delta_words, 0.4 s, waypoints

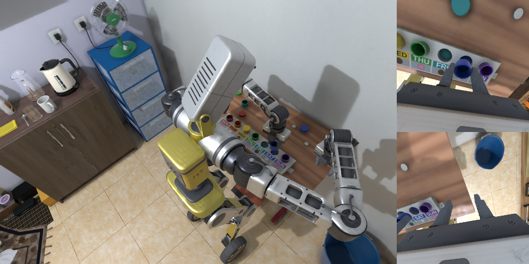R 377 932 495, 0 100 0, 53 0 -85, 52. L 214 973 662, 0 100 0, 71 0 -70, 37. Base. Camera 1047, -12 78 62, 99 15 0

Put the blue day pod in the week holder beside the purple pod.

R right 15 down 4 near 15 tipaway 0 L right 5 down 19 near 7 tipaway 0 close 3 B500500500
